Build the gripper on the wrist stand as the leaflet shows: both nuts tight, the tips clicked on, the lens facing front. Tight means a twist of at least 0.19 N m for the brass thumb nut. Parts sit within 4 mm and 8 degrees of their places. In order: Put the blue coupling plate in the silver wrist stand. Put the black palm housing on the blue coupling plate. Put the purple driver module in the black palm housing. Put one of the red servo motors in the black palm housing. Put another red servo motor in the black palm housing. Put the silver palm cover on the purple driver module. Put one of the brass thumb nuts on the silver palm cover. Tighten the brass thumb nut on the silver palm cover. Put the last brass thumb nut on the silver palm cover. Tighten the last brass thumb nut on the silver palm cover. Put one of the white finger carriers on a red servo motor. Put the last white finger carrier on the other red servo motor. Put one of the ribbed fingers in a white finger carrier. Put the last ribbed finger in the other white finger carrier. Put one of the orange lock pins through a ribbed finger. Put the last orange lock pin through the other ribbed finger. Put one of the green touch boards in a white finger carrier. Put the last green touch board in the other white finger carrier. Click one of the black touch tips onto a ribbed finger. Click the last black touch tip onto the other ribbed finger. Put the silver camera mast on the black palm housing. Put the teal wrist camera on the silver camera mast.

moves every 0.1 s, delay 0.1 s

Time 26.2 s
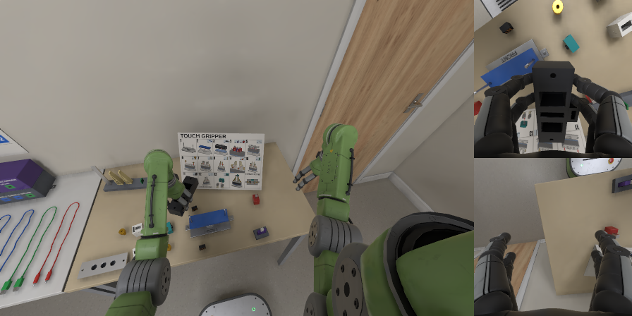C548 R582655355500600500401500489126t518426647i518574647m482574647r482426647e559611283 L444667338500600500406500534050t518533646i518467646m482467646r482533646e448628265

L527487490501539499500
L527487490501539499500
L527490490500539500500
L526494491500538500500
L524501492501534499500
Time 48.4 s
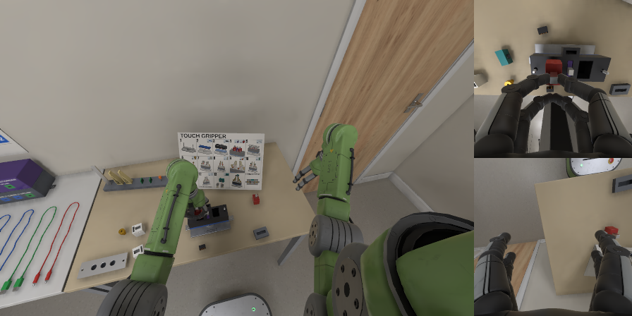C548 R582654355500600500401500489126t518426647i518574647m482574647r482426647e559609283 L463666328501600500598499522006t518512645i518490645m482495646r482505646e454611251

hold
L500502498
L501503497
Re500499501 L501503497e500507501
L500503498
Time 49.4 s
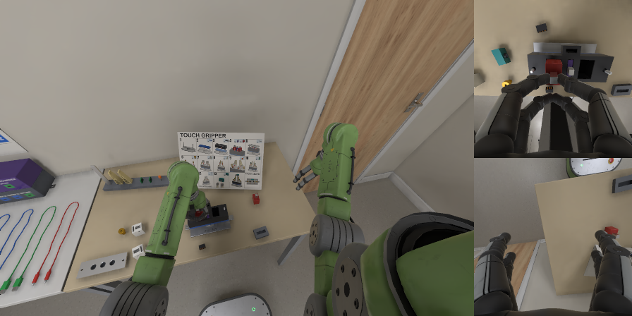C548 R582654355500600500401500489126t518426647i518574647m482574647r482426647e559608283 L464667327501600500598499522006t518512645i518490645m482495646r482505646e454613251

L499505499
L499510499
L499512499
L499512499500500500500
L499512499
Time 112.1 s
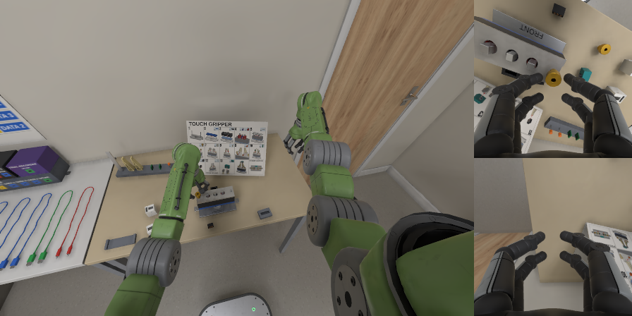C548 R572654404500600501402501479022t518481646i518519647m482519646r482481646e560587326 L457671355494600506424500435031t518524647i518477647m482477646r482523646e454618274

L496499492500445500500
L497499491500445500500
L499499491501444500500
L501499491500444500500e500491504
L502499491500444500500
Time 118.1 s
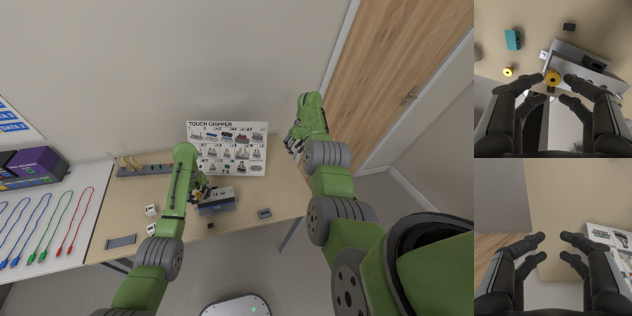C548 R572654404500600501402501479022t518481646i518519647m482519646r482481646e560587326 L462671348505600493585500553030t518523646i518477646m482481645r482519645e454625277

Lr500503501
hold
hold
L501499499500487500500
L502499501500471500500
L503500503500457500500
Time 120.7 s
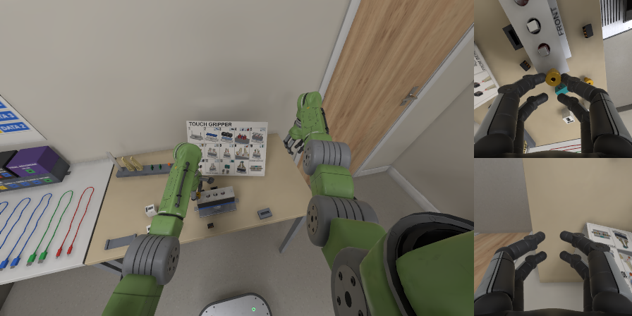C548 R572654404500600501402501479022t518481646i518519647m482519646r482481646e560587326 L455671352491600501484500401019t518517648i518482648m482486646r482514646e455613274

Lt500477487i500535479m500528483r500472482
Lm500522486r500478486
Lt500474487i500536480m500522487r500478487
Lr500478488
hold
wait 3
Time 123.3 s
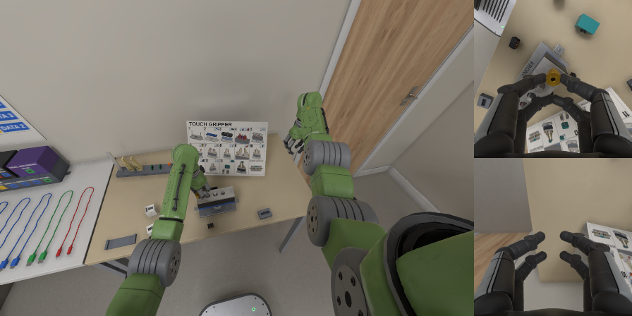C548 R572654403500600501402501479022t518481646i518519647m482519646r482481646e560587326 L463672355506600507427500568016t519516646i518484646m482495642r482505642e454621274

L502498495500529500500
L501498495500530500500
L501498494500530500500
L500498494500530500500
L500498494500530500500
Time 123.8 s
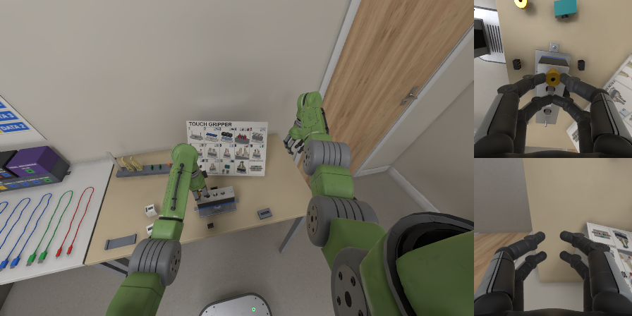C548 R572654403500600501402501479022t518481646i518519647m482519646r482481646e560587326 L464671353509600503474500596017t520516646i518483646m482495642r482505642e454621274

L499498494500529500500
L499498495500527500500
L499498496500518500500
hold
hold
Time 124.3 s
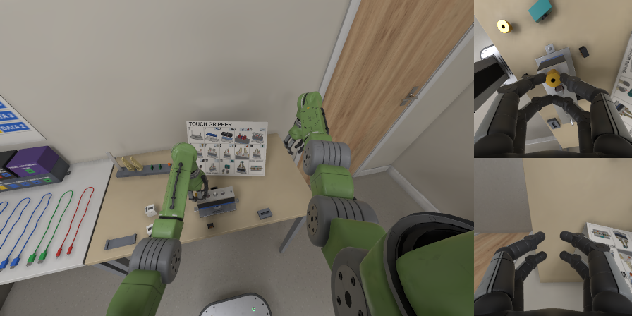C548 R572654403500600501402501479022t518481646i518519647m482519646r482481646e560587326 L463671351509600498515500599016t520516646i518484646m482495642r482505642e454622275

hold
Lt499481492i501529486m500517491r500483491
Lt500493497i500510496m500506497r500494497
Lt500501500i500499500m500499500r500501500
Li500499500
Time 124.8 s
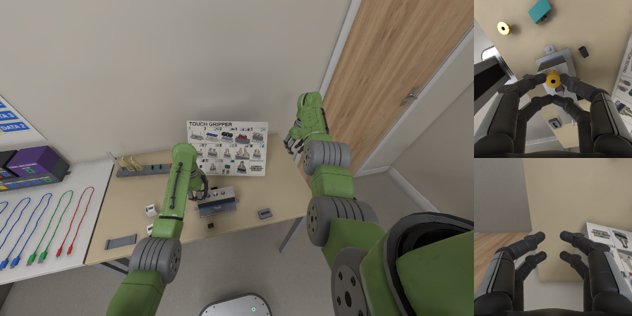C548 R572654403500600501402501479022t518481646i518519647m482519646r482481646e560587326 L464671351509600498516500599018t519517646i518483647m482494642r482505642e454622275

Lt500501500i500499500m500499500r500501500
Lt500501500i500499500m500498500r500502500
Lt500505500i500496500m500492501r500508501
Lt499508500i500494500m500488503r500513503
Lt499506500i500495499m500488503r500513503
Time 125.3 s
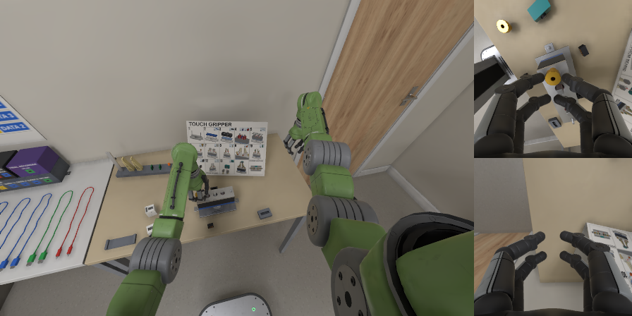C548 R572654404500600501402500479022t518481646i518519647m482519646r482481646e560587326 L464671351509600499516500599027t519522647i518478647m482488643r482511643e454622275

Lt499501500m500491503r500510503
Lt500499500i500499500m500494502r500506502
Lr500504501
Lm500498500
hold
Lm500499500
hold
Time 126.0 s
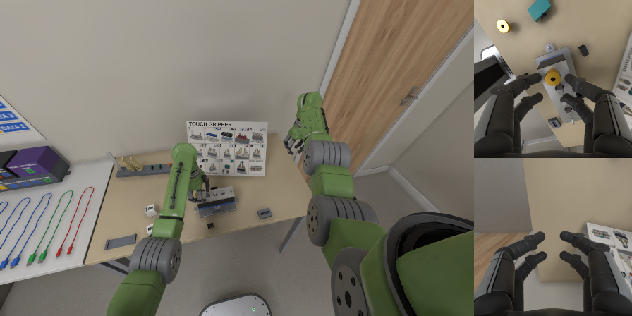C548 R572654404500600501402501479022t518481646i518519647m482519646r482481646e560587326 L464671351509600498516500599035t519525647i518474647m482475647r482525647e454622275

hold
hold
L499500498
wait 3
Re500498502 L499488499e500502505
L498478498500496501500
L493479494499483502500
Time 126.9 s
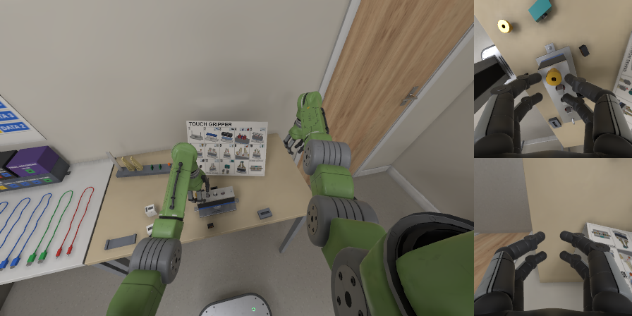C548 R572654404500600501402501479022t518481646i518519647m482519646r482481646e560586326 L464669351509600499516500599034t519525647i518474647m482475647r482525647e454622276

L489486490498469502500t500502500i500498500m500498500r500502500
L486495489497462502500
L485501489497461502500i500499500
L486505489498460502500
L486507489498460503500
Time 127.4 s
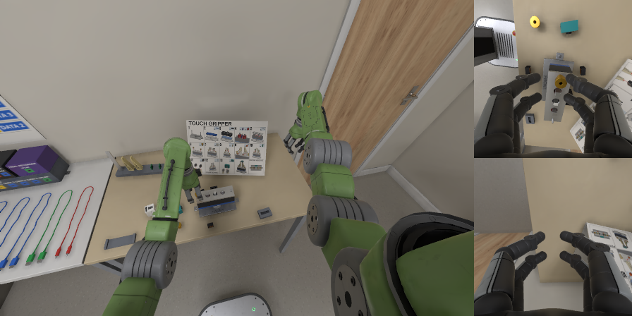C548 R572653404500600501402500479022t518481646i518519647m482519646r482481646e560586326 L458663347506600499462503593038t519527647i518473647m482474647r482527647e452618272

L486508489498461502500
L486509489499461502500
L487510489499460502500
L487510488500460502500
L486510488500460503500
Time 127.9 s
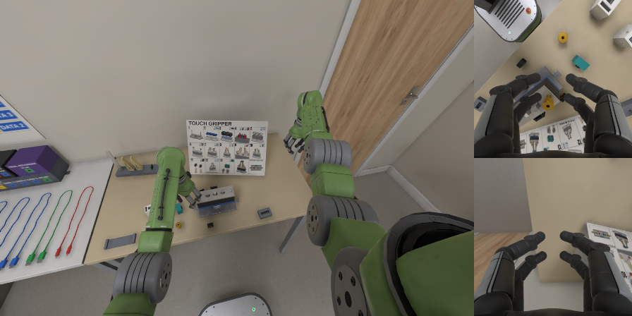C548 R572653404500600501402500479022t518481646i518519647m482519646r482481646e560585326 L451668342502600500409502541038t519527647i518473647m482473647r482527647e451618265

L486510489500460503500
L486511489501461502500
L486511489501461502500
L486511489501461502500
L486510489502460502500
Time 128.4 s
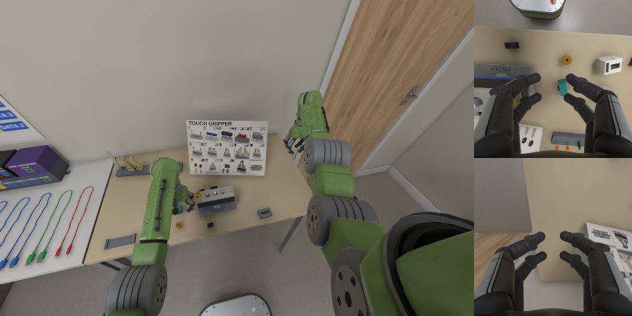C548 R572653404500600501402500479022t518481646i518519647m482519646r482481646e560585327 L444674336497600500405498468038t519527647i518473647m482473647r482527647e449619259

L486510489503460502500
L486511489503461502500
L486512489503461502500
L487512489503462502500
L489514491502469501500
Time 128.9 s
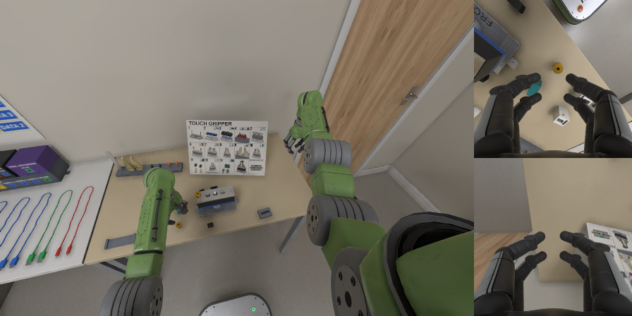C548 R572653404500600501402501479022t518481646i518519647m482519646r482481646e560585327 L436680331493600501453498412038t519527647i518473647m482473647r482527647e449620253

L492514494502478501500
L496509496501488501500
hold
hold
hold
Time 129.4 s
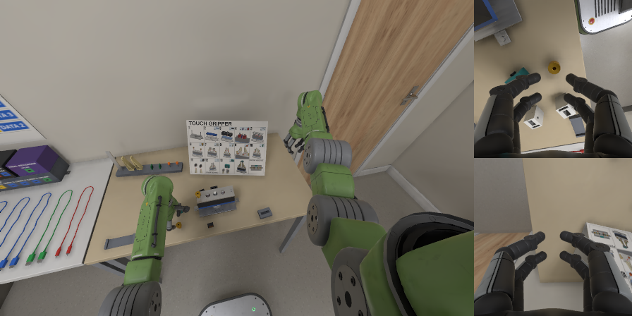C548 R572653404500600501402501479022t518481646i518519647m482519646r482481646e560585327 L433685329491600501486500401038t519527647i518473647m482473647r482527647e448621251

hold
Re500492503 L500508497500496500500t500497500i500503500m500503500r500497500e500497501
L501517496500493500500t500495499i500507499m500507499r500493499
L501520497501495500500t500498500i500502500m500502500r500498500
L500519497t500495499i500507498m500506498r500494498
L500512499t500489497i500516495m500516495r500485495
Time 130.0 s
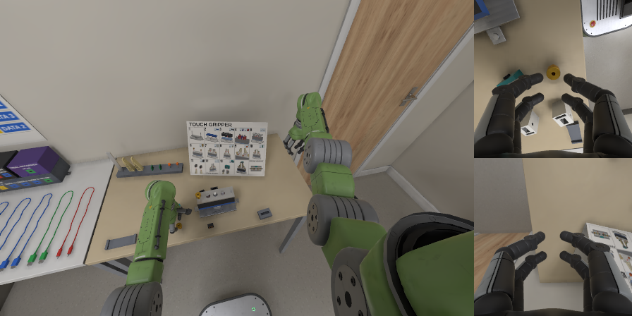C548 R572655404500600500402500479022t518481646i518519647m482519646r482481646e560585327 L433693328491600500493500400030t519523646i518477646m482478646r482522646e448623251

L499506499t500497501i500504501m500504501r500497501
L500502499t500503501i500496502m500500502r500500502
Lm500499503r500501503
Lm500503501r500497501
Lm500505500r500496500
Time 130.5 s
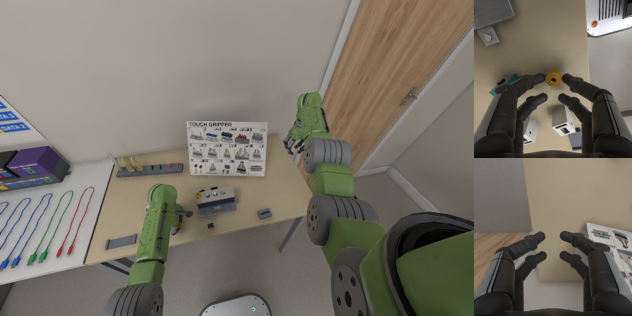C548 R572655404500600501402501479022t518481646i518519647m482519646r482481646e560585327 L433697328491600501493500400025t519521646i518480647m482484646r482517646e448624251

Lm500506500r500495500
Lm500505500r500495500
Lm500505500r500495500
Lm500506500r500495500
Lr500495500
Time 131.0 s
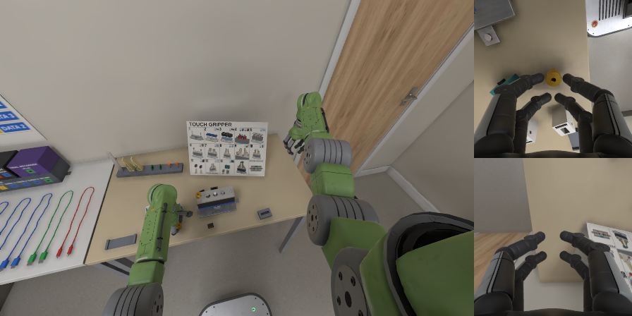C548 R572655404500600501402501479022t518481646i518519647m482519646r482481646e560585327 L433697328491600501493500400027t519522646i518479647m482491647r482510647e448624251

Lt500495499i500509498m500507497r500493497
Lt500486495i500521492m500519489r500481489
Lt500497500i500504500m500502499r500497499
Lt500496499i500506498m500509496r500492497
Lt500488496i500518493m500521490r500480490
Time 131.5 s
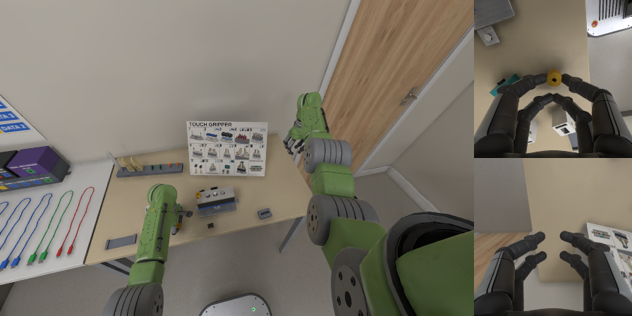C548 R572655404500600501402501479022t518481646i518519647m482519646r482481646e560585327 L433697328491600501493500400019t519519646i518484646m482495646r482506646e448624251

L499500498t500479491i500529485m500531480r500469481
L499499498i500529485m500531480r500469480
L499494499t500479490i500530485m500532479r500468480
L500489499
L500487499
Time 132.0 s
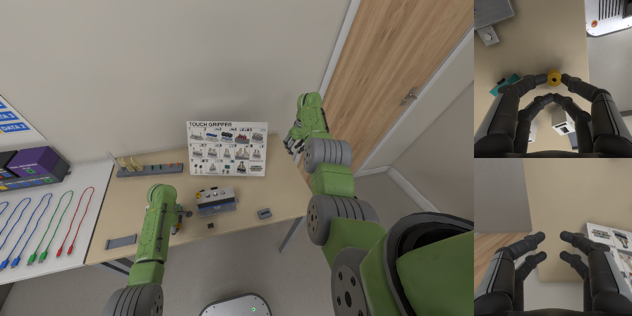C548 R572655404500600501402501479022t518481646i518519647m482519646r482481646e560585327 L433696328491600501493500400017t519518646i518485646m482496646r482506646e448624251

L499488498
L499492498
hold
hold
hold
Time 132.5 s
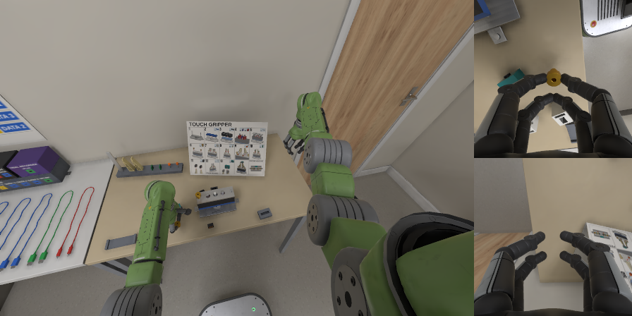C548 R572655404500600501402501479022t518481646i518519647m482519646r482481646e560585327 L433691328491600501493500400017t519517646i518484646m482496646r482506646e448622250

hold
L500488499500499499500t500478490i500532483m500533477r500467478
L502475500500498499500t500477489i500533482m500535476r500465477
L510465503500492500500i500534481r500465476
L520461507500484499500m500535475
L531464512500475498500e505482519
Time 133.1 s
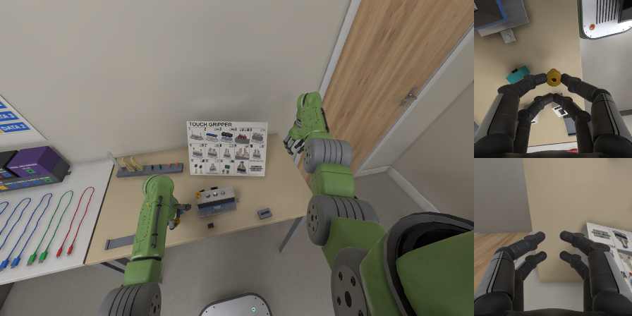C548 R572655404500600501402501479022t518481646i518519647m482519646r482481646e560585327 L435682328491600501499501400017t519517646i518485646m482496646r482506646e449619251

L539471516500468498500e508486524
L544480518500464498500
L546487519499462498500
L546490519499462499500
L546492518500462499500
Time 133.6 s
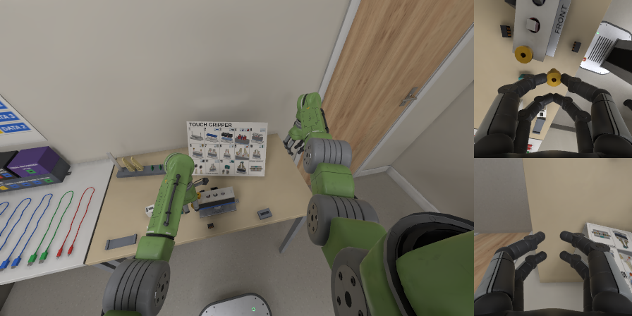C548 R572655404500600501402501479022t518481646i518519647m482519646r482481646e560586327 L456669337495600496555500416016t519517646i518485646m482496646r482506646e454610262

L547493518500461499500e517488529
L546494518499461500500
L544494518499463500500
L541494517499465500500
L534496513499471500500
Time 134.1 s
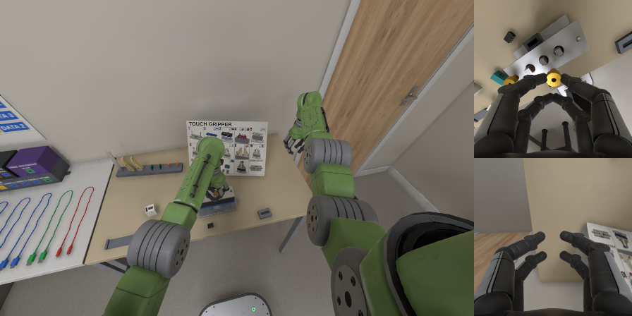C548 R572654404500600501402501479022t518481646i518519647m482519646r482481646e560585326 L482665348498600491596499472016t519517646i518485646m482496646r482506646e463599278

L525498509500478500500
L517503506501485500500
L510506503501490500500
L505504501500495499500
hold
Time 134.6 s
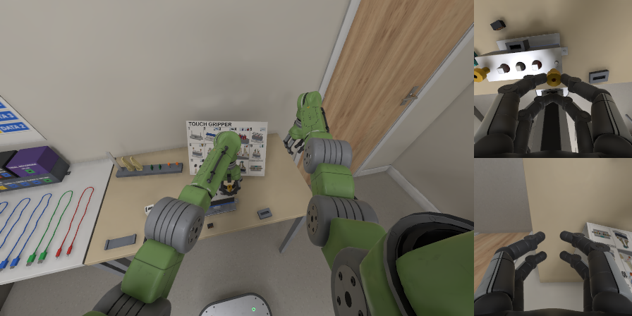C548 R572654403500600501402501479022t518481646i518519647m482519646r482481646e559585326 L495666353501599489599500510016t519517646i518485646m482496646r482506646e470594286

hold
L499499498501500500500
hold
hold
Re500498502 L499501503499500499500e501502509
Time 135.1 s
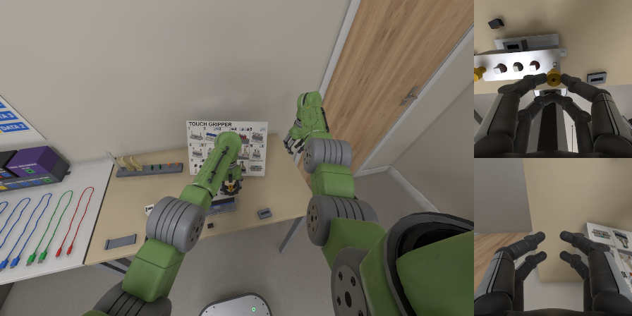C548 R572654403500600501402500479022t518481646i518519647m482519646r482481646e560585326 L496666353501599490599500512016t519517646i518485646m482496646r482506646e470594286

L499502506498500498500
L499502505
L499502501
L499503498
L499502497
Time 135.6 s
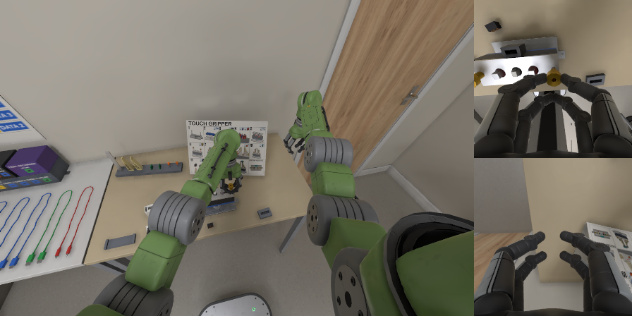C548 R572653403500600501402501479022t518481646i518519647m482519646r482481646e560584326 L496667355503599487599498512016t519517646i518485646m482496646r482506646e470594289

hold
hold
L499499499
hold
Re501492503 L499500499
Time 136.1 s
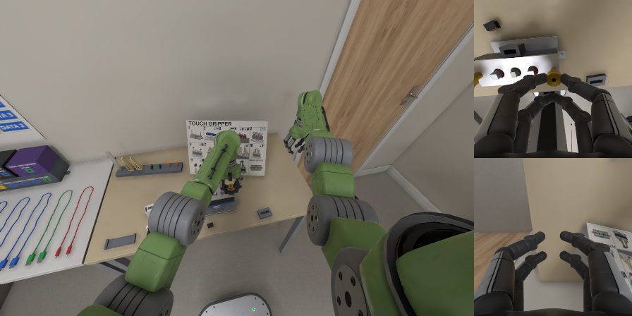C548 R572653404500600501402501479022t518481646i518519647m482519646r482481646e560584326 L496668355503599488599498512016t519517646i518485646m482496646r482506646e470594290

L499502498
L499504498
L499504497
hold
hold
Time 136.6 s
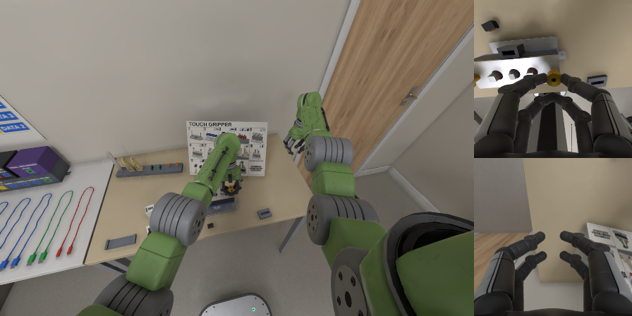C548 R572654403500600501402501479022t518481646i518519647m482519646r482481646e560583326 L496670355503599488599498512016t519517646i518485646m482496646r482506646e470596290

L498500499500513500500
L496500499500527500500
L494500500500541500500
L493500501501551500500
L493500503501555500500
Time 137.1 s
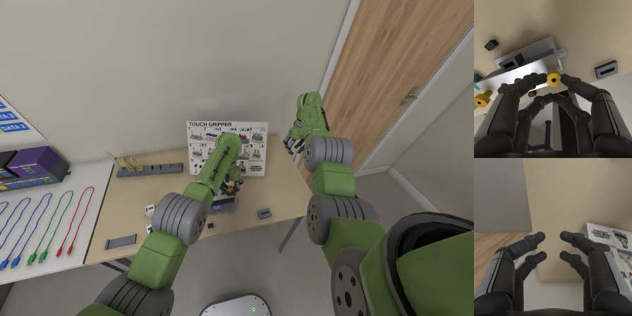C548 R572654404500600501402501479022t518481646i518519647m482519646r482481646e560583327 L494670356498599487597498475016t519517646i518485646m482496646r482506646e471597291

L494499504500556500500
L495499505500556500500
L497500506500556500500
L499500506500555500500
L500500506501555500500
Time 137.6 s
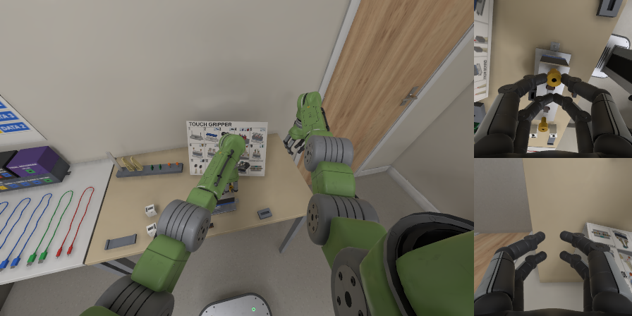C548 R572654404500600501402501479022t518481646i518519647m482519646r482481646e560583327 L491670359489599495527498404016t519518646i518485646m482496646r482506646e472603289

L502499506501556500500
L503499505500556500500
L504500504500556500500
L505500503501556500500
L506499502501556500500
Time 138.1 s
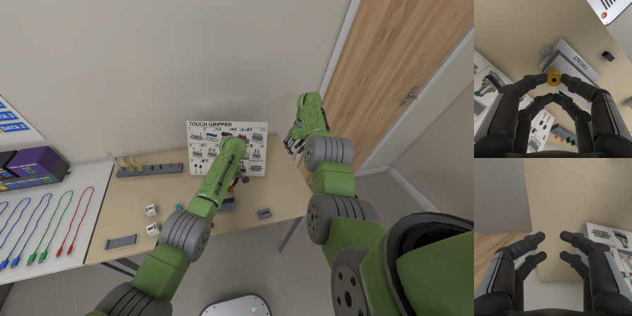C548 R572654404500600501402501479022t518481646i518519647m482519646r482481646e560583327 L493671363491599507430499429016t519517646i518485646m482496646r482506646e472610285

L507500500500556500500
L507500499500556500500
L507500497500556500500
L506500496501555500500
L505500495501555500500
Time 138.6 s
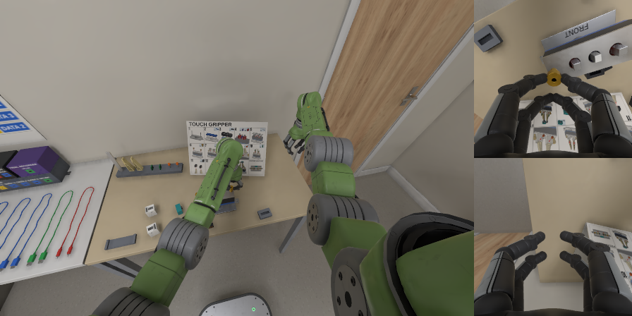C548 R572654404500600501402501479022t518481646i518519647m482519646r482481646e560583327 L497671364502599512403499526016t519517646i518485646m482496646r482506646e470615283

L504500493500556500500
L503500492500556500500
L502500492500556500500
L500499491500556500500
L498499491500556500500
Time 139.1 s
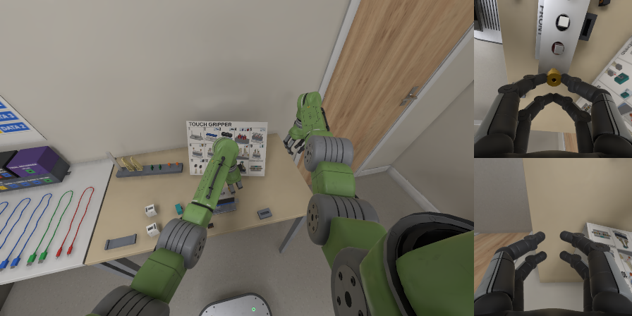C548 R572654404500600501402501479022t518481646i518519647m482519646r482481646e560583327 L500671360512599505474498596016t519517646i518485646m482496646r482506646e469616284

L497500492500556500500
L496500492500556500500
L495499493500554500500
L495499495500545500500
L495500497500534500500t500482492i501526487m500528483r500472483
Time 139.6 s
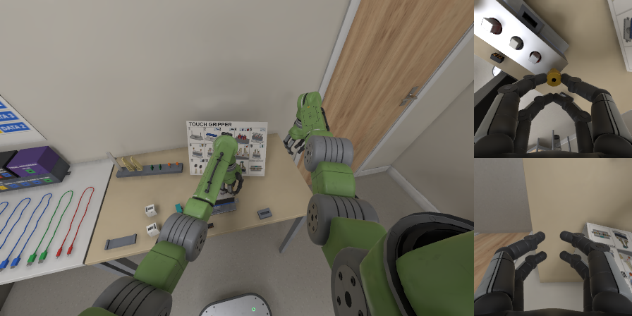C548 R572654404500600501402501479022t518481646i518519647m482519646r482481646e560583327 L498671357510599492570499571016t519517646i518485646m482496646r482506646e469615287

L497500498500518500500t500494498i500510497m500510496r500490496
L499499498500506500500t500501500i500500501m500499500r500501500
R499499498 Lt500501500i500499500
L499500499t500502500i500499499m500499499r500501499
Lt500502500i500499499m500499499r500501499
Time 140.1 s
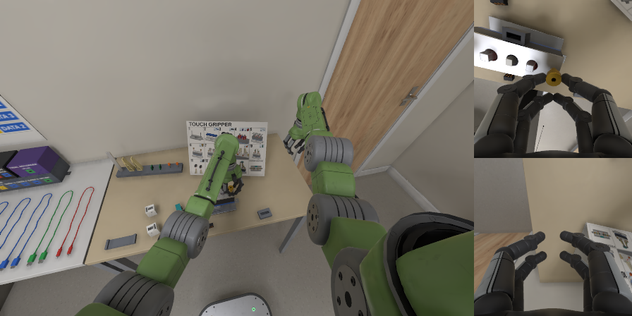C548 R572654404500600501402501479022t518481646i518519647m482519646r482481646e560583327 L497671356507599489589499545021t519519646i518482647m482494647r482508647e470615289

Lt500506500i500495500m500494500r500506500e499510502
Lt500507500i500492500m500486500r500514500
Lt500504500i500494500m500484500r500514500
Li500499500
Lt500498500m500494500
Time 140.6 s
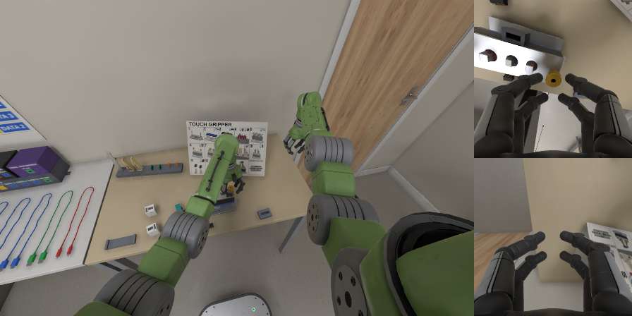C548 R572654404500600501402500479022t518481646i518519647m482519646r482481646e560583326 L497671356507599489589499546035t519526646i518475646m482482646r482519646e470616289

hold
hold
hold
L501499499502487501500
L504499500503471503500
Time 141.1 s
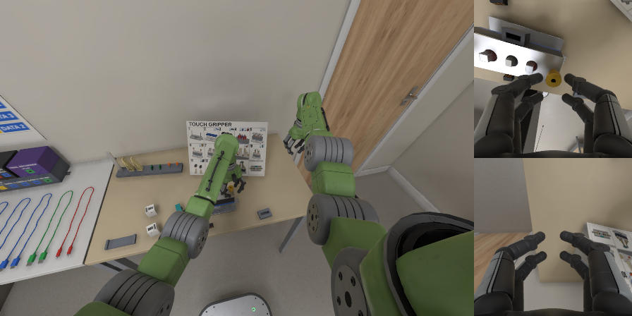C548 R572654404500600501402501479022t518481646i518519647m482519646r482481646e560583326 L497671356507599490588499548032t519524646i518477646m482476646r482523646e470616288

L504499502501457503500
L504499504500447501500
L503499505500442500500
L501499506500441500500e500500498
L499499507501441500500e500501499
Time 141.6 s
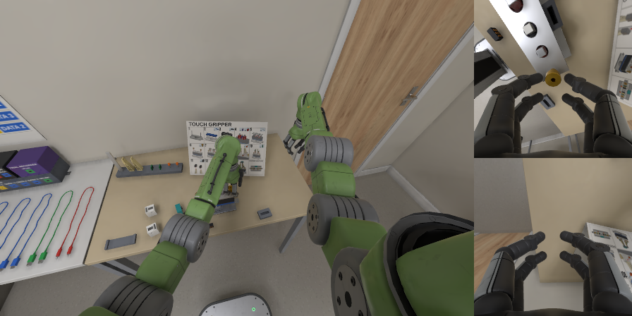C548 R572654404500600501402500479022t518481646i518519647m482519646r482481646e560583327 L500671359509600498516500599032t519524646i518477646m482476646r482523646e470616287

L498499506501441500500e500501499
L496498506500441500500
L494499505500441499500
L493499503500441500500
L492500501500441500500
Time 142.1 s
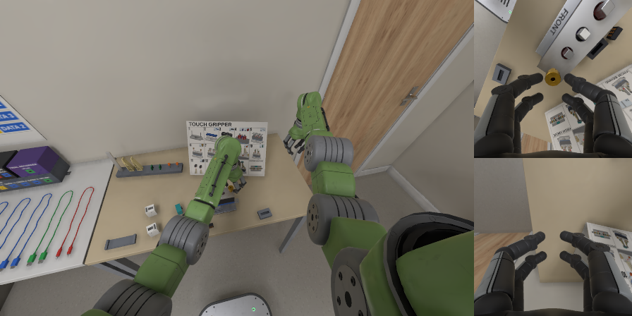C548 R572654404500600501402500479022t518481646i518519647m482519646r482481646e560583327 L498671363505600507418500558032t519524646i518477646m482476646r482523646e470616285

L492499501501441500500
L491499499500441500500
L491499497500441500500
L491499495500441500500
L493499493500441500500
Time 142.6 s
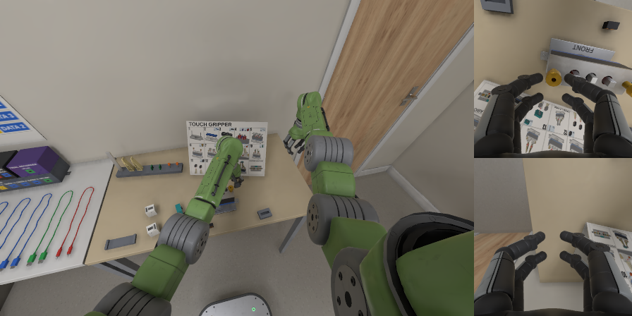C548 R572654404500600501402501479022t518481646i518519647m482519646r482481646e560583327 L493671363496600508412500452032t519524646i518477646m482476646r482523646e470613285

L494499492500441500500e501492504
L495499491500441500500
L497499491500441500500
L499499491500441500500
L501499490500441500500
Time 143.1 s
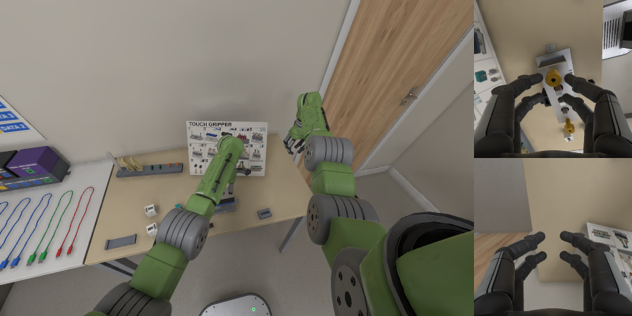C548 R572654404500600501402501479022t518481646i518519647m482519646r482481646e560583327 L491671359491600500504500400032t519524646i518477646m482476646r482523646e471607286

L502499491500441500500
Re500498502 L504499492500441500500e500495504
L505499493500441500500e500499503
L506499494500441500500e499500502
L507498497501441500500e499497503
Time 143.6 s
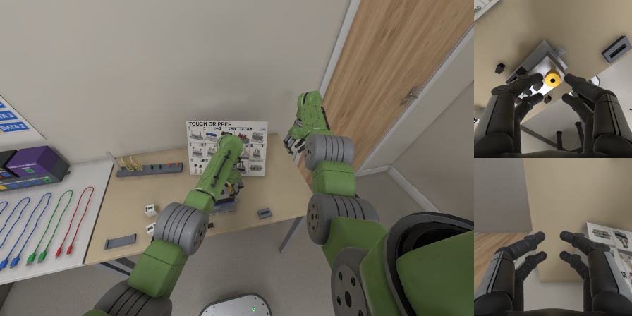C548 R572654404500600501402501479022t518481646i518519647m482519646r482481646e560583327 L494670356496600492591500459032t519524646i518477646m482476646r482523646e471603287

L507499498500444500500t500499500i500502500m500502500r500498500e499499502
L505499499500456500500t500493500i500504500m500505500r500496500e499500502
L503500499500469500500t500491500e499499502
L502499499500479499500t500497500i500504500m500505500r500496500
L500499498500489500500t500497500i500504500m500504500r500496500
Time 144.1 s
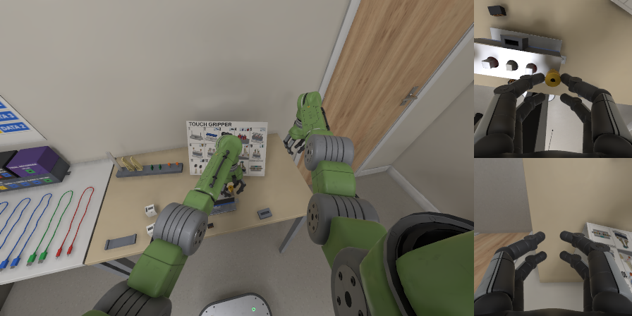C548 R572655404500600501402500479022t518481646i518519647m482519646r482481646e560583327 L497671356503600492592500539022t519518646i518480646m482481646r482520646e470603287

Lt500502500r500496500
Lt500493498i500508497m500509497r500492497
Lt500483493i500521491m500521490r500480491
Re500500502 L499499498500504499500t500477489i500530485m500528484r500473485e500495503
Re500499502 L497499498500515500500t500480491i500527487m500518490r500482491e500503502
